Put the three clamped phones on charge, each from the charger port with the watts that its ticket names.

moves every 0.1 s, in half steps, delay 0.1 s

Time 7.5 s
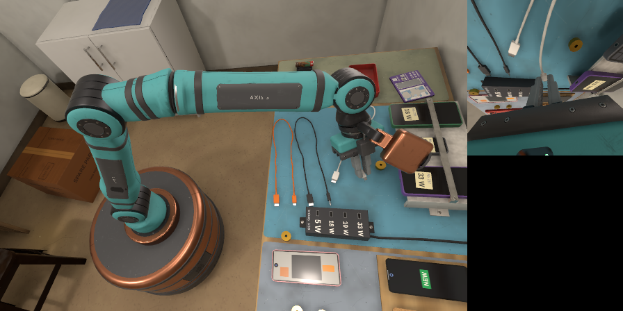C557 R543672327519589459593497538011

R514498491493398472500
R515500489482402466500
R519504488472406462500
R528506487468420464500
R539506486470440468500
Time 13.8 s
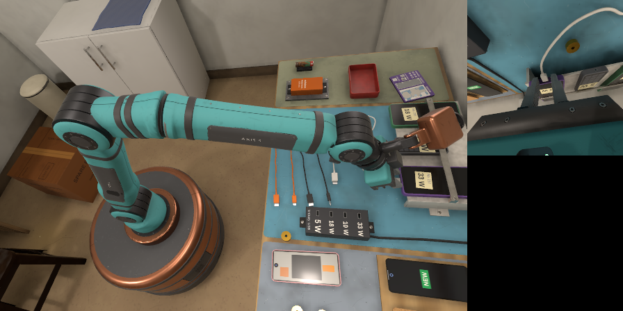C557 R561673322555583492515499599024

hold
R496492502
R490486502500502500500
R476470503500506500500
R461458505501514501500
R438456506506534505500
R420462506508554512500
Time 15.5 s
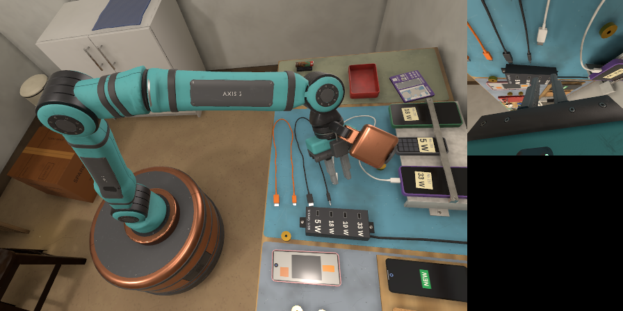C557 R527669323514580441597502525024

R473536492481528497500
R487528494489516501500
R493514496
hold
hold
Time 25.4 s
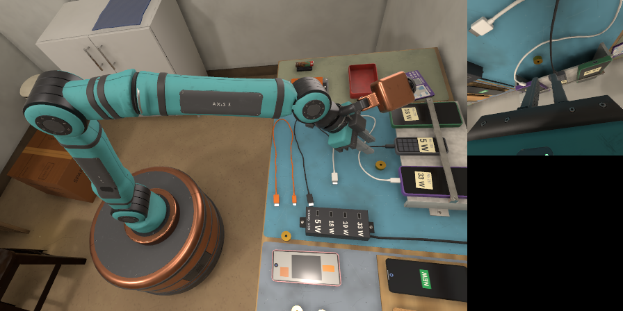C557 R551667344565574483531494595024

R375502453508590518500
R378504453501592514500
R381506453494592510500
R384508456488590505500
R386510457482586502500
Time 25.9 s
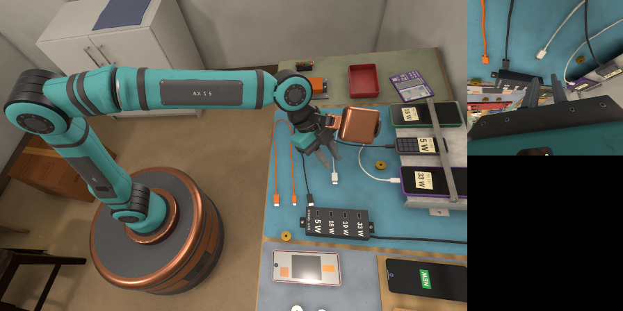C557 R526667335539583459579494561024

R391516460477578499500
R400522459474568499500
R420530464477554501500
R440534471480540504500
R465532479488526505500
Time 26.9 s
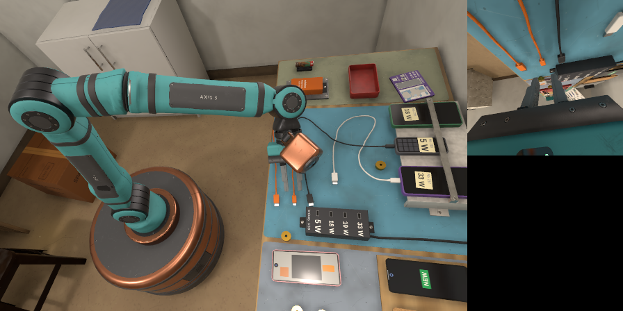C557 R498676323497571429600500495024

hold
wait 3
R499504499
R498512496
R498528490501504499500
R498540487
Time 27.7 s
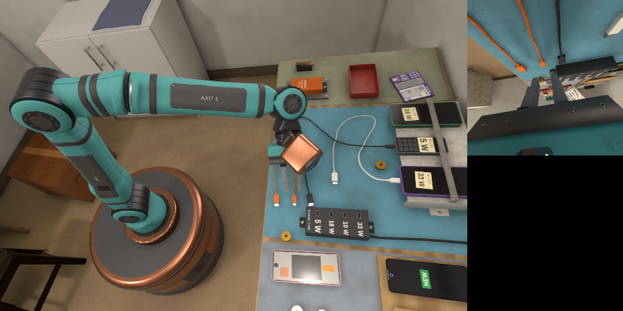C557 R498677323496570429600500495024

R496544486501504499500
R497540489
R497526492500502500500
R498516496
hold
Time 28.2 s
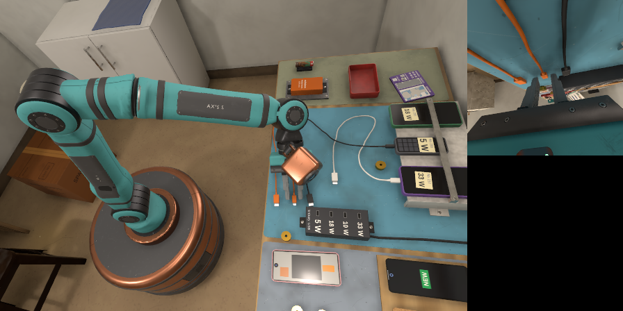C557 R498685320495571430600500493024

R499502499
hold
hold
hold
R497496500500500500476
hold
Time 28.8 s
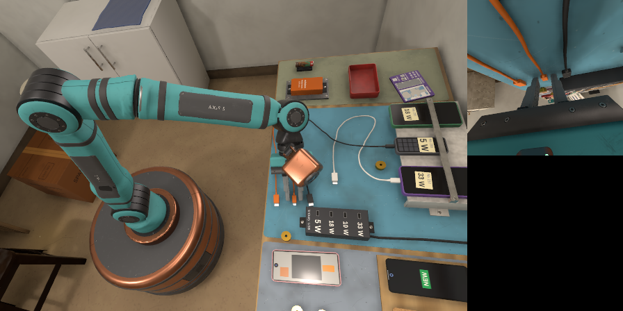C557 R498686320495571430600500493024

hold
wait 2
R499492501501500499500
R500484503503498497500
R503466508502494494500
R511448518505488491500
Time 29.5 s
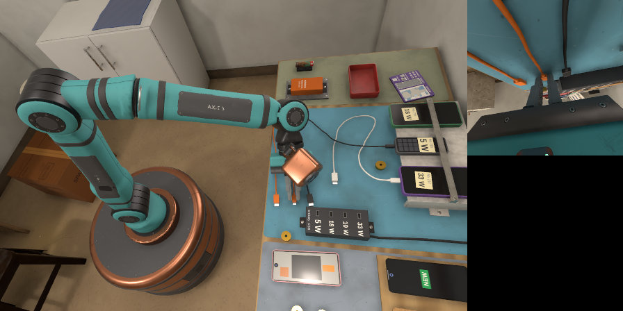C557 R498685320495571430600499493011

R532436536509474492500
R554436556514460494500
R578450575517442496500
R592464587517430499500
R600478595514422502500
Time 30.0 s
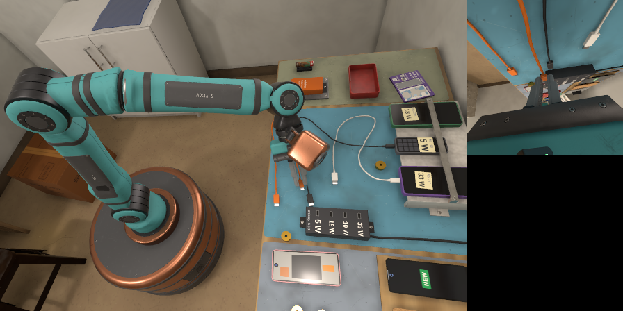C557 R506675328511576436599496512011

R602486596511418502500
R605492596508414500500
R603494595503414497500
R603496597498414493500
R603498597495416490500
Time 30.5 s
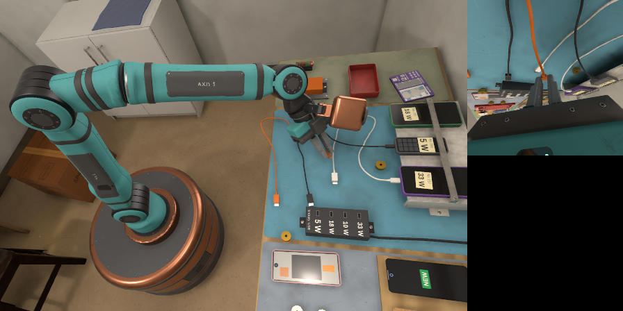C557 R524672345538580454581495558011

R602500596492420488500
R602502590489428488500
R598504582488438487500
R595506574491448486500
R584506553492462488500
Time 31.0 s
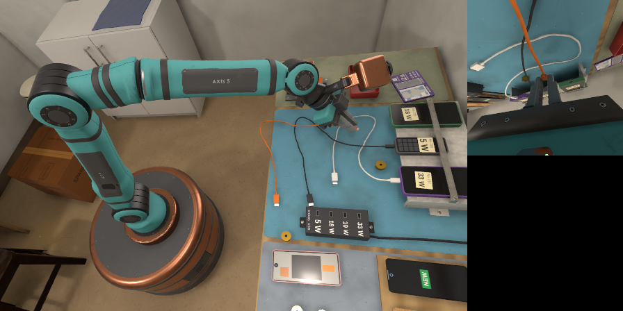C557 R545672364561576478538496593011

R570504533495474490500
R550502515497486492500
R533500505498492496500
hold
hold
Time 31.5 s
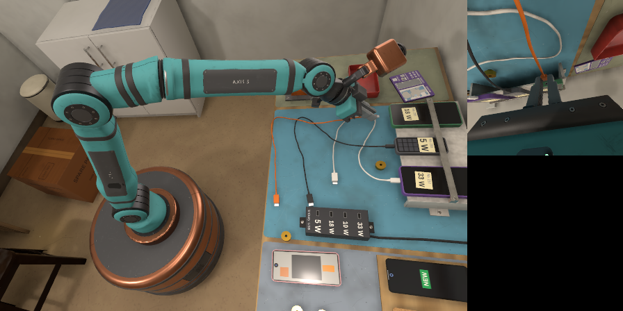C557 R561673373570570489516500599011

hold
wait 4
R501496499
R504496498
R510494495
R515494492
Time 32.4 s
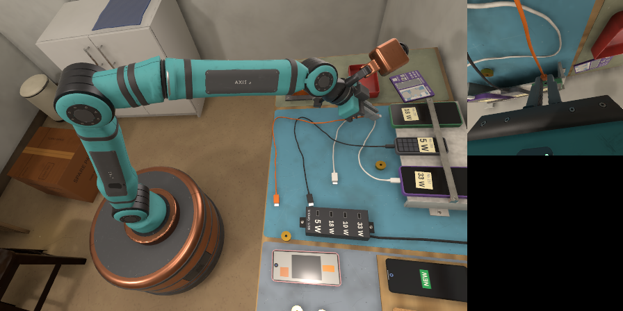C557 R562673373570570490515500599011

R519494493
R522496493
R524496494
R522496496
R517496496
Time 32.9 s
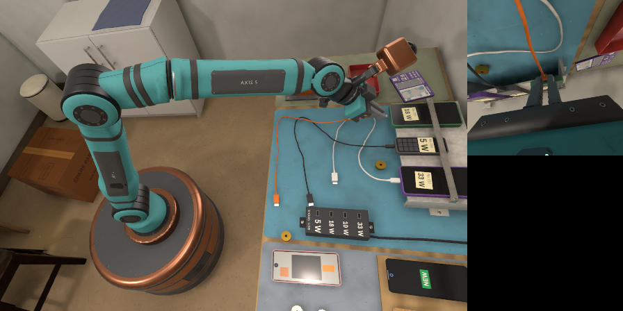C557 R566673372570570490515500599011

R511498497
R510498498500500497500
hold
hold
hold
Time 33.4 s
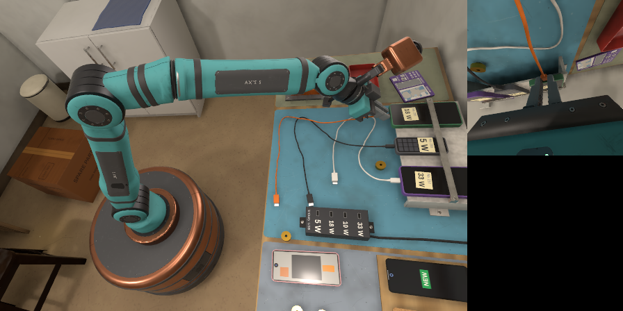C557 R568673371570571489515500599011

R510498498
R513498498
hold
hold
R504498498
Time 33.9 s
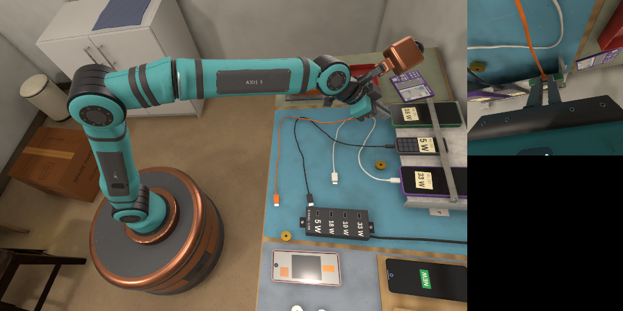C557 R569673371570571489515500599011

R501498499
R497498500
R494498500
hold
hold
hold
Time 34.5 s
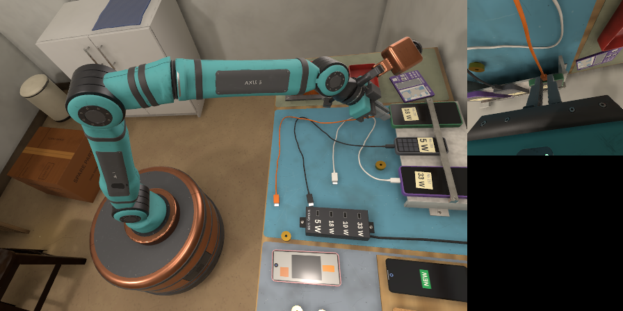C557 R569673371571570489515500599011

R496496499500500500517
hold
hold
R497498500
hold
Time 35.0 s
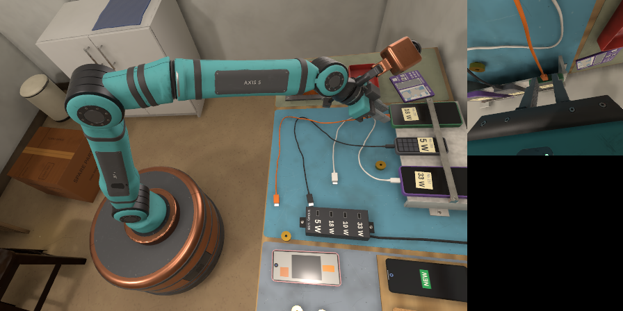C557 R568673371571570489515500599028

hold
hold
R494492500
R489488501501502501500
R473476497501506501500
R458466493504512504500
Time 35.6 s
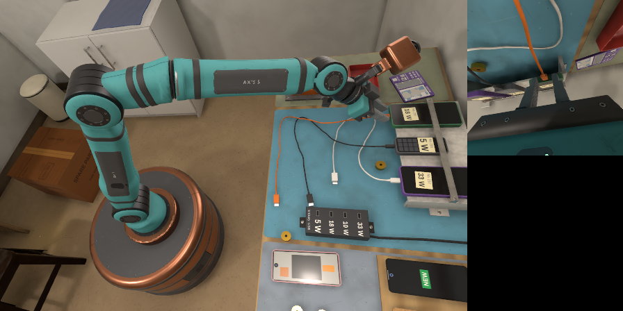C557 R567672371571570489516500599028

R439462475507528507500
R425464458511546512500
R421476441512566516500
R424488432511580518500
R428496431508588515500
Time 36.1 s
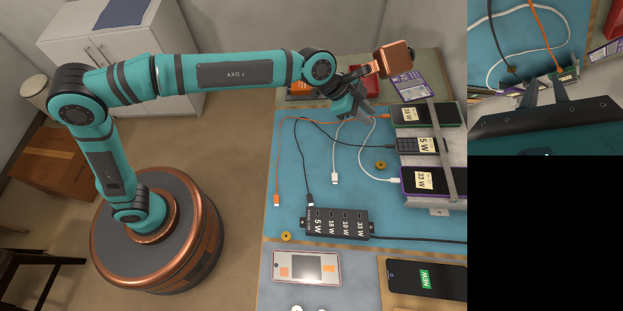C557 R555666365561576476542495591028

R431502430502592513500
R432504435496592507500
R435504434489592503500
R434508436484592500500
R437512436479588497500
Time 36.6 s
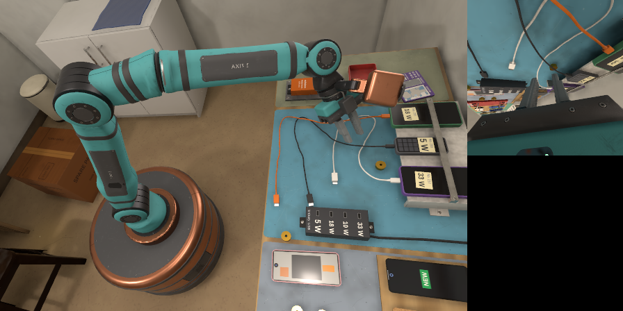C557 R541667351531579447587498548028

R438516437474584496500
R441522440471574496500
R450530448474560499500
R462534458480544501500
R477530472486528504500
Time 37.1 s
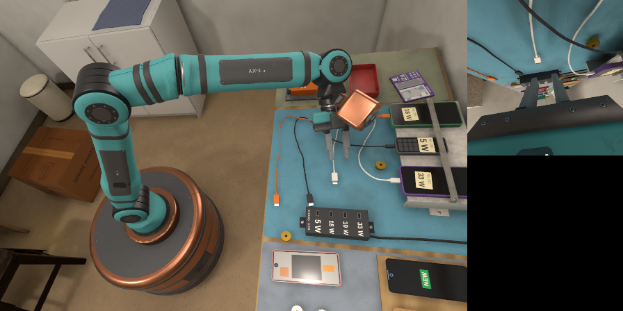C557 R530672339500568426600499498028

R489524485492516503500
R495512493
hold
hold
R499498499
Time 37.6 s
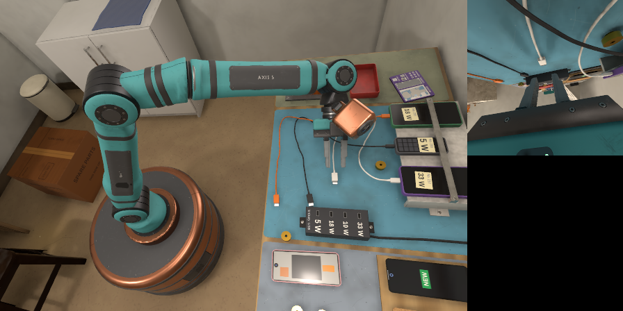C557 R528676337491564424599500488028

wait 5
R497502497
R498510493
R497526489500504500500
R498540485500506500500
R496546486
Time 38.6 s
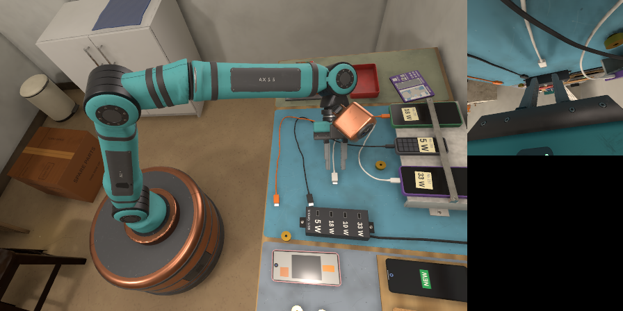C557 R528677336491564424599500488028

R498542487
R497528492
R497516495
hold
hold
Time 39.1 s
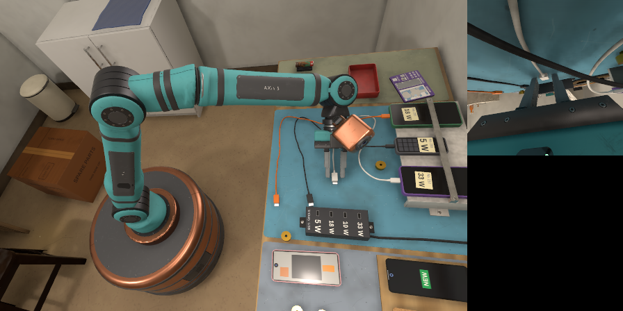C557 R528685334489564424599500486028

R499498499
hold
hold
R499498499500500500472
hold
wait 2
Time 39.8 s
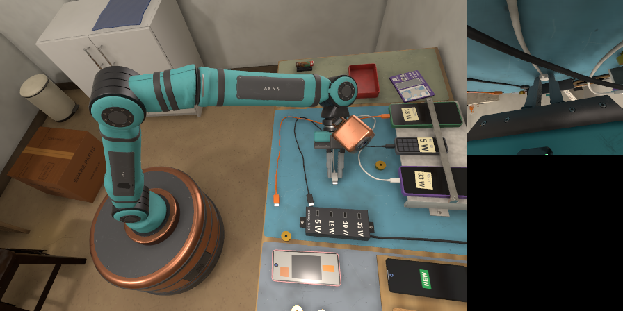C557 R528686333489564424599500486015

R497494500501500499500
R499490501
R499474501504502493500
R501454501506504484500
R502436494515508471500
R506424481527516457500
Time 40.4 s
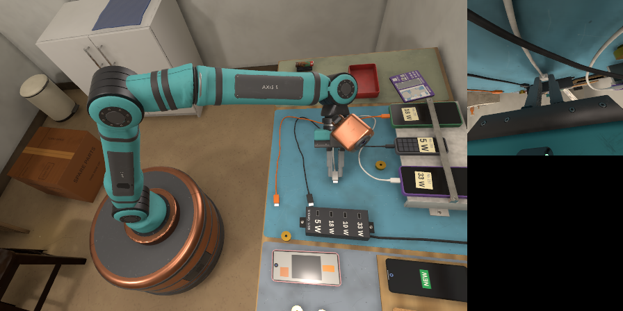C557 R528683334491565425599497485015

R509430465538524445500
R511442454546534436500
R512460447551540433500
R512468447555546432500
R512474447557550433500
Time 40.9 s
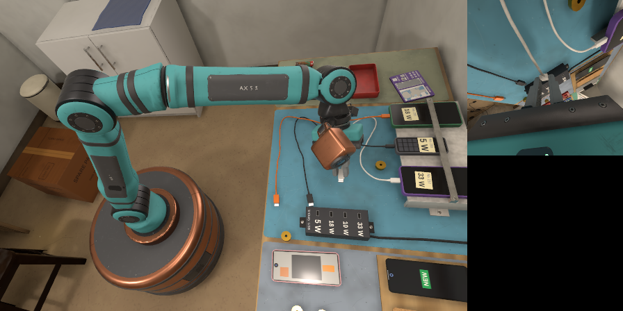C557 R530671327507583444588468464015

R511476448557554436500
R511478448557556439500
R511478448557556441500
R511480448556558443500
R511482448556560446500
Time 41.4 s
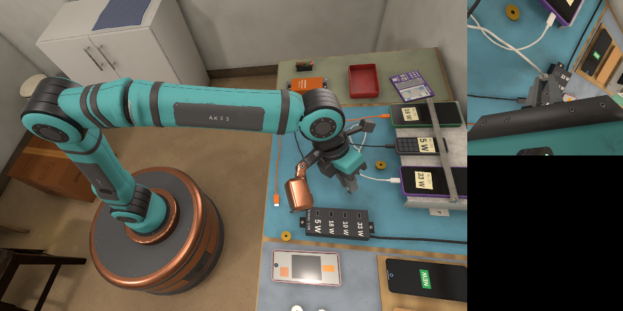C557 R533667316532591473548460422015

R511486448555560450500
R511492446554560454500
R510504450547554462500
R506520460538542472500
R504530474526528483500
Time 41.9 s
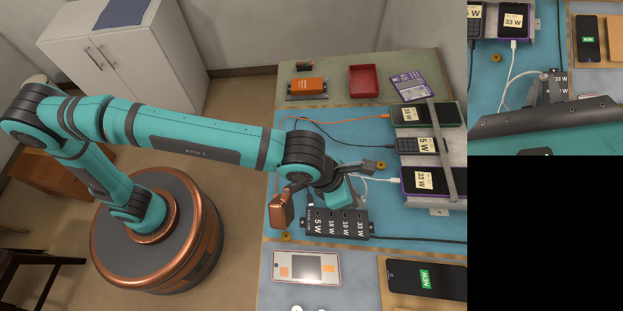C557 R535665305555583488499487401015

R501528487515516492500
R498518496508508497500
hold
R499500501
hold
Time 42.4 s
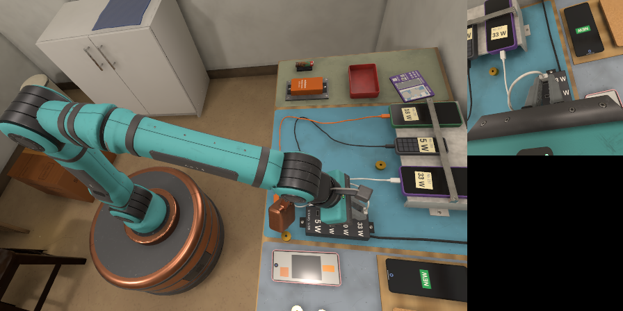C557 R536670302560580491485500401015

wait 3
R497496503
hold
hold
R497496503
hold
hold
R497498503
R496502504
R495508506498500496500
R493514507498500493500
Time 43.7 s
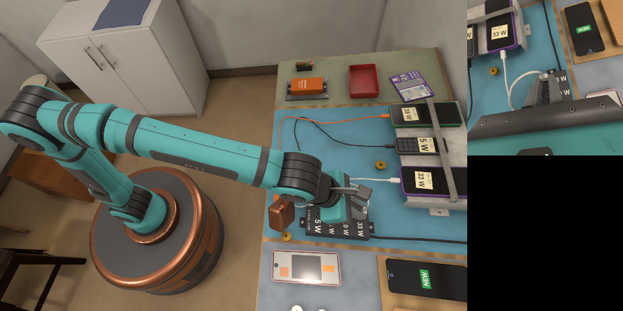C557 R536670302560580491485500401015

R493518507497500492500
R495522506498502493500
R496524504
R497524503
R499518501
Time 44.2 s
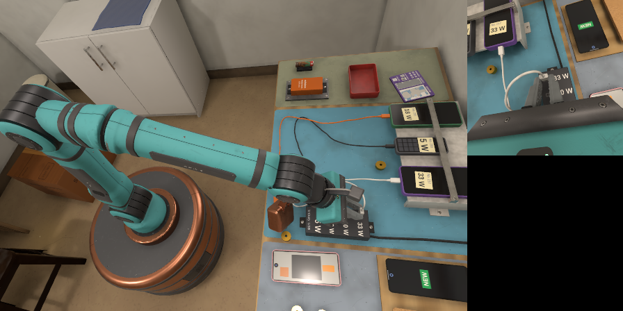C557 R535675303563577490484500401015

R499512501
hold
hold
hold
R499510501
R499514501
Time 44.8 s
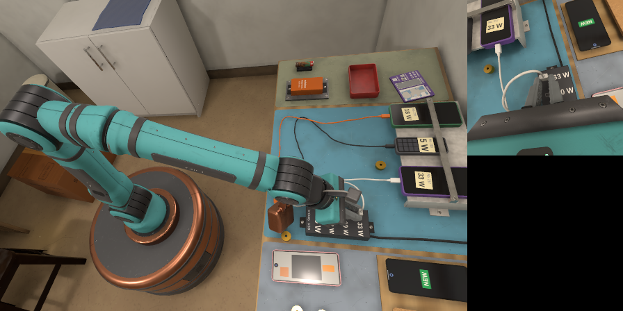C557 R535676303564576489484500401015

R500518503
R501518501
R501514501
hold
R500506503
